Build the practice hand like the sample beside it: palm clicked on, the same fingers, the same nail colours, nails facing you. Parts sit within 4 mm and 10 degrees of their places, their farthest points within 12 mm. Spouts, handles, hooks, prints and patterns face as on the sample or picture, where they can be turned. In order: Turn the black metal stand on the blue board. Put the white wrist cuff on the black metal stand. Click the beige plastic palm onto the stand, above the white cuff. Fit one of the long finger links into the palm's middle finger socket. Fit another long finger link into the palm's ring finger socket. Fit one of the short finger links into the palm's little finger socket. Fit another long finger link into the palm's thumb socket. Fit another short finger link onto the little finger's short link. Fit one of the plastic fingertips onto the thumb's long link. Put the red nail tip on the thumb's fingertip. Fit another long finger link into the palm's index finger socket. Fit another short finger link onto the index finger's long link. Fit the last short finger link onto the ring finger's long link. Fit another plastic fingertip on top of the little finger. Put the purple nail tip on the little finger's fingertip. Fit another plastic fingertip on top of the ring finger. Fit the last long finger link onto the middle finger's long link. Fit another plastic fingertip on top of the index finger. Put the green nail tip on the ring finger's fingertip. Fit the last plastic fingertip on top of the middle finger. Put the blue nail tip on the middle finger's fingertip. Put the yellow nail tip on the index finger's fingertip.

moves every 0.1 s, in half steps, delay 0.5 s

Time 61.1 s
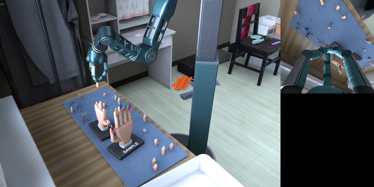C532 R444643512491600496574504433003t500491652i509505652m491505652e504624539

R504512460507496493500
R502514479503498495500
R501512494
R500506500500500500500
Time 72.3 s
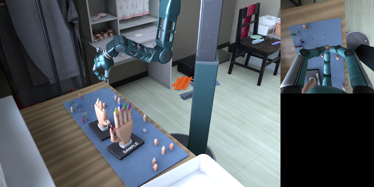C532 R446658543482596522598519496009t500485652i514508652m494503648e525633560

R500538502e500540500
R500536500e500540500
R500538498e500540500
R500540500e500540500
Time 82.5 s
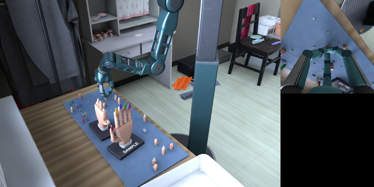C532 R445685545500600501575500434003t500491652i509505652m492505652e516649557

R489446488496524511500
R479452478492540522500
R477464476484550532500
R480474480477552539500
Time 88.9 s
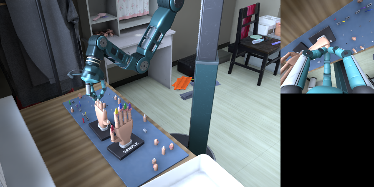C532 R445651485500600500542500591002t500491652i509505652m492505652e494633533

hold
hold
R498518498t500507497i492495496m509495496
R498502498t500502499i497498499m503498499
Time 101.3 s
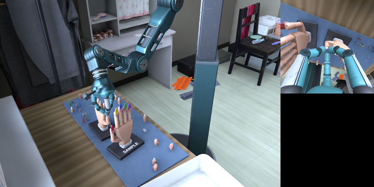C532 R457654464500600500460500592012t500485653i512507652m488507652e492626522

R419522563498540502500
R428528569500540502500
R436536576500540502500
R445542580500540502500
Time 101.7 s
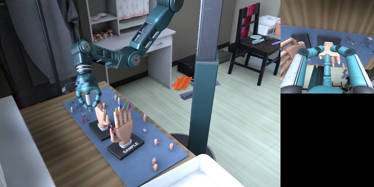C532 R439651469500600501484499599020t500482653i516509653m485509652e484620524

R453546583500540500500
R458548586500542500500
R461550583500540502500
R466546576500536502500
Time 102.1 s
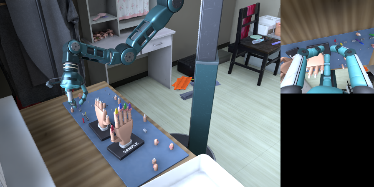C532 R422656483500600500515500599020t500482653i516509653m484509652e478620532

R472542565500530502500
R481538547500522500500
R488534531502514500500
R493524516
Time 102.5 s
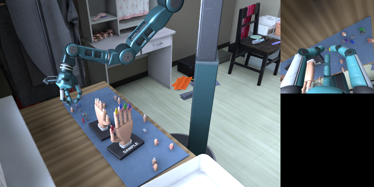C532 R411665501501600500544500590020t500482653i516509653m484509652e477624541

R497516505500502502500
R500508500
hold
hold
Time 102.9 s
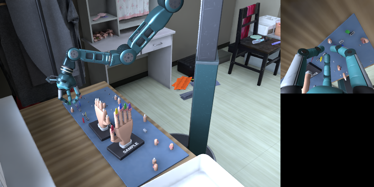C532 R405675515500600499564500577020t500482653i516509653m484509652e478627548

hold
hold
R498512498
R498522498
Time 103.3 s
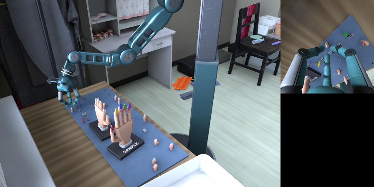C532 R404679517500600500566500575020t500482653i516509653m484509652e478628549

R498526498
R500524500
R500518500
R500512500
hold
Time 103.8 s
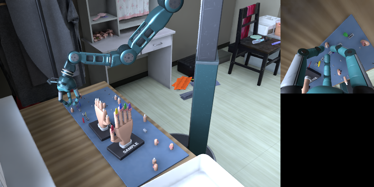C532 R404680517500600500566500575020t500482653i516509653m484509652e478628549

hold
hold
hold
hold
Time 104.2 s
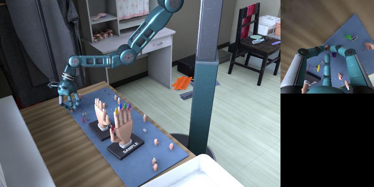C532 R403685517500600500566500575020t500482653i516509653m484509652e478628549

Rt500505500i495497500m504498500
hold
Rt500505500i495497500m504498500
Rt500505500i495497500m504498500
Rt500505500i495497500m504498500
Rt500505500i495497500m504498500
Rt500502499i497498498m502499499
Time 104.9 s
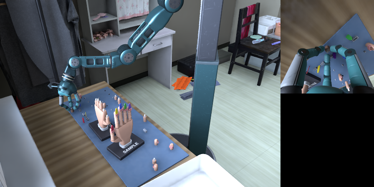C532 R403685517500600500566500575018t500483653i515509653m485509652e478628549

Rt500505497i493496495m506497496
Rt500508495i489494493m510494494
Rt500509495i488493493m511493493
hold
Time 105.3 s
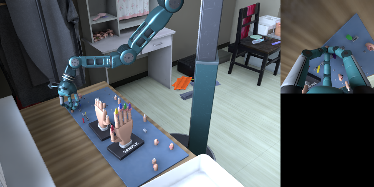C532 R403685517500600500566500575006t500490653i509505654m490506653e478628549

hold
R500480500
R502456500500498498500
R513436491500490500500
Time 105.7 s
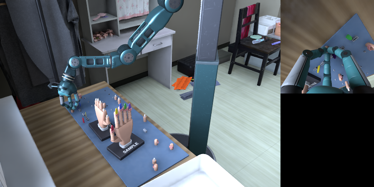C532 R403685517500600500566500575003t500491652i508505653m490506652e478628549

R527424480500482500500
R542416467500472500500
R549414462502464498500
R555416458502462498500
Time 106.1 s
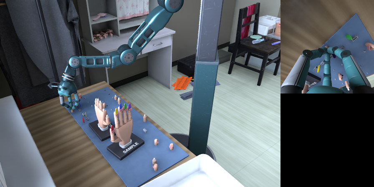C532 R403684517500600500566500575003t500491652i508504653m490506652e478628549

R557418456500462498500
R562424453500462498500
R565430448500462500500
R572442443500462500500
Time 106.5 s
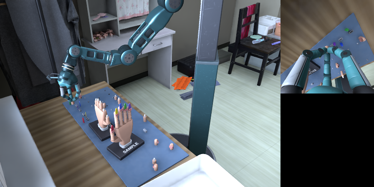C532 R409668513499600500556501583003t500491652i508504653m490506652e479628547

R578456440500462498500
R574472442500466498500
R566484450500472498500
R551498461500480498500
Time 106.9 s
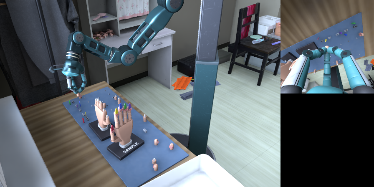C532 R421651503500600500530500595003t500491652i508504653m490506652e479626542

R535508473500486498500
R518514486
R505514497500498498500
R500508500
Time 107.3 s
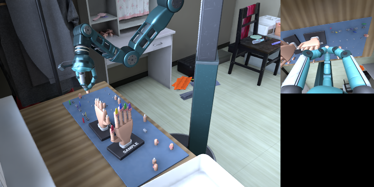C532 R437641491499600500503500600003t500491652i508504653m490506652e482625534

Ri489495494m511493493
hold
hold
hold
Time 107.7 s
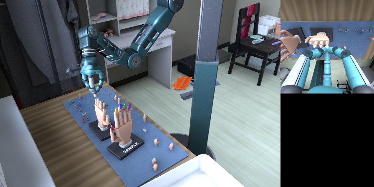C532 R445642485500600500492500600003t500491652i508504653m490506652e486627531

R498506502
R496512503500500502500
R498514502
R500512500
R500516500i489495494m511493493
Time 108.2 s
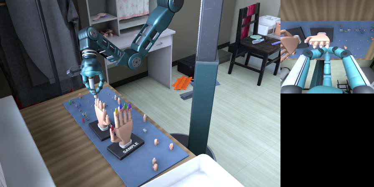C532 R445643485500600500492500600003t500491652i508504653m490506652e486627531

R500518500i489495494m511493493
R500518502i489495494
R500516500i489495494
Ri489495494
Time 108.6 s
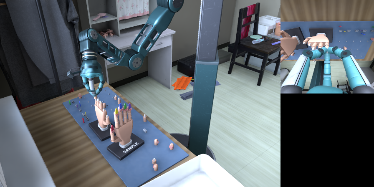C532 R445645485499600500492500600003t500491652i508504653m490506652e486628532

Ri489495494
R500516500i489495494
R500524498i489495494m511493494
R500534498i489496494m511493494
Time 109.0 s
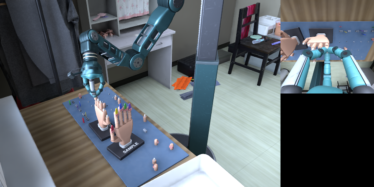C532 R445646485499600499492501600003t500491652i508504652m490506652e487628532

R500538498i489494493
R497542496
R497540496
hold
hold
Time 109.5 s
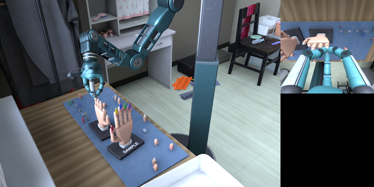C532 R445647485499600499492501600003t500491652i508504652m490506652e487629532

R498518498t500504498i494497497m506497497
R498502498t500501500i499500500m501500500
R498498498t500499500i501500500m499500500
R498496500t500498500i502501500m499501500
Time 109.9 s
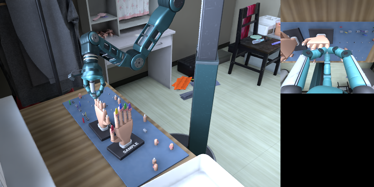C532 R445648485498600499492501600003t500491652i508504652m490506651e488629533

R500480502t500498500i502501500m498501500
R504460501498498502500t500497500i503501500m498501500
R522454498492492510500t500491500i508505500m492504500
R546458495483486518500t500491500i508505500
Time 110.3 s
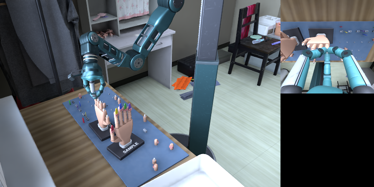C532 R445648485499600500492500600004t500491652i508505652m490506652e487629532

R576476491478474523500t500493500m496503500
R598494491479460527500m498501501
R606506489480454524500i502501501
R604510488485452519500
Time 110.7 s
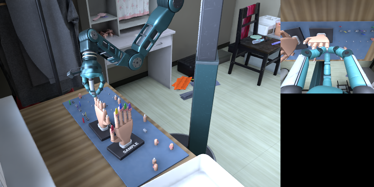C532 R445643485499600500491500600009t500488652i510506652m488507652e486627532

R600516482491452516500
R597522475494452511500
R594528469500452508500
R591534464503452505500
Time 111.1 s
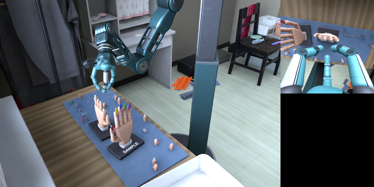C532 R459638482484597484471511595026t500479652i518510652m481511652e496635534

R586542459503454505500
R580548453503454505500
R573552449505452507500
R567554446505452507500
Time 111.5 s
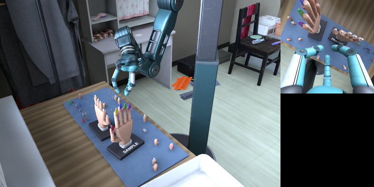C532 R481641478480593469439513578027t500478652i519511653m481511653e509643538

R564556442507454507500
R562560441511454506500
R560560441514452507500
R558558444513454506500
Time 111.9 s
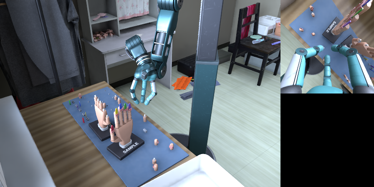C532 R500649469486593465415507552027t500478652i519511653m481511653e517645537

R551554447519462502500
R540546457525470501500
R527532472529480500500
R515522485528490498500
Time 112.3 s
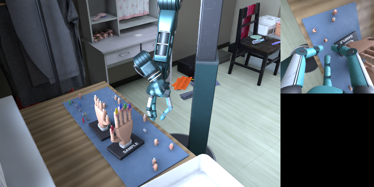C532 R514662457493594468402499519027t500478652i519511653m481511653e521643530

R507518493522496498500
R504514497514498499500
R500510500508498498500
R500506500506498499500
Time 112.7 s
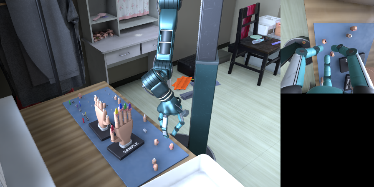C532 R525674446498598481401496490027t500478652i519511653m481511653e524635516

R500504500502500500500
hold
hold
hold
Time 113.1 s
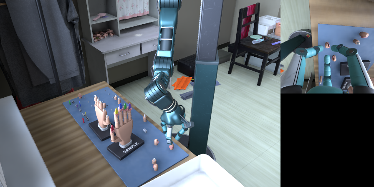C532 R528678444499600498401499484027t500478652i519511653m481511653e523627507

hold
R498514498
R497526496
R497530496
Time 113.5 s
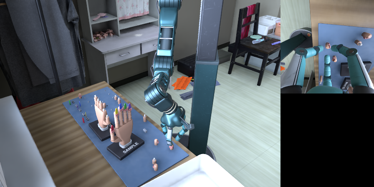C532 R528679444500600500401500483027t500478652i519511653m481511653e523626505

R500528498
R500520500
R500512500
R500506502
hold
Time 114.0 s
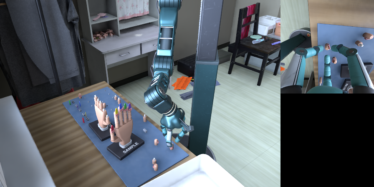C532 R527682443500600500401500483027t500478652i519511653m481511653e523626505

R500500500
hold
hold
Rt500505500i495497500m505497500
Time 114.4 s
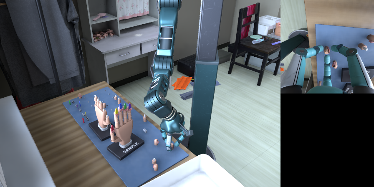C532 R527686443500600500401500483027t500478652i519511653m481511653e523625505

hold
Rt500505500i495497500m505497500
Rt500505500i495497500m505497500
Rt500504500i495497500m505497500
Rt500501500i498499499m502499499
Rt500504498i493496496m507496496
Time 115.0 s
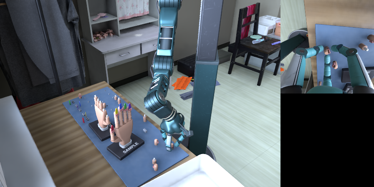C532 R527687443500600500401500483025t500480652i518510653m482511653e523625505

Rt500508496i488493493m511493493
Rt500511494i486492491m514492491
hold
Rm513492492
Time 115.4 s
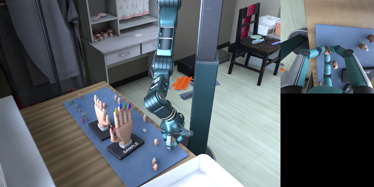C532 R527687443500600500401500483014t500485653i513508654m487508653e523625505

Ri487493493
hold
hold
R500486500496500501500t500515492i480489487m520488487
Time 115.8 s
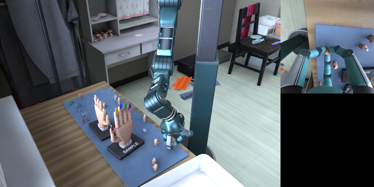C532 R527687443500600500401500483011t500486652i512507652m488507652e523625505

R500472502490500502500t500520488i475485481m525485481
R501468504480498502500m526485481
R499472504468496502500t500520488
R494474511456494505500
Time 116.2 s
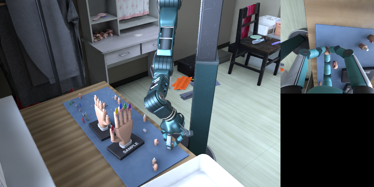C532 R527687443500600500401500483011t500486652i512507652m488507652e523625505

R489474516448488506500
R482474522447480512500
R476476525449474520500
R474476525454470527500
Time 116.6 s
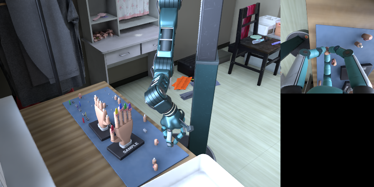C532 R527682443499600492402497483010t500487651i511506652m488507652e524630509

R473476528460468534500
R473474528467468541500
R471474528472470544500
R467472529477470549500
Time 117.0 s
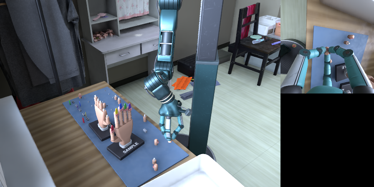C532 R525676445496590457404485477010t500487651i511506652m488507652e526642527

R465472529482472553500
R465472529491474555500
R465472529495476556500
R463472528501476557500
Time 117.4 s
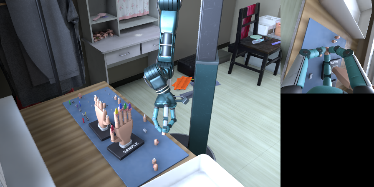C532 R519670450490571430419454465010t500487651i511506652m488507652e528648542

R460472526509478557500
R458472523513480556500
R457474521517480556500
R453478518519480555500
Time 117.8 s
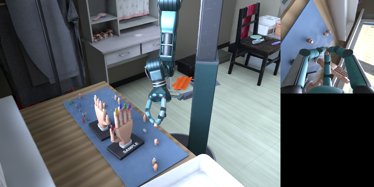C532 R511664457482555419451423459010t500487651i511506652m488507652e531650551

R452480514521480555500
R449482512525480554500
R449484508531480551500
R448486506537480544500
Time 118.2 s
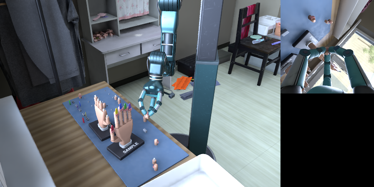C532 R503657463474550417495414450010t500487651i511506652m488507652e532651553

R447488502540478539500
R449492498545474532500m525484481
R448494496550474527500m525484481
R450494494551472519500i476486482m525484481
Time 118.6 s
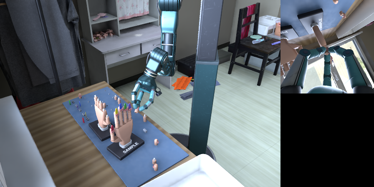C532 R492653466466551421536429439010t500487651i511506652m488507652e532651552

R454494493551470512500m525484481
R456494492554468504500m525484481
R458496494555468497500m525484481
R460498494551470490500m525484481
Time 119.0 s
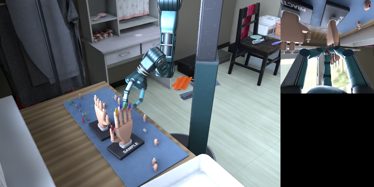C532 R480651467463563432564464432010t500487651i511506652m488507652e529649544

R464498493550472484500m525484481
R470500494545478479500m525484481
R475502497538482478500m525484481
R479506496529486482500m525484481
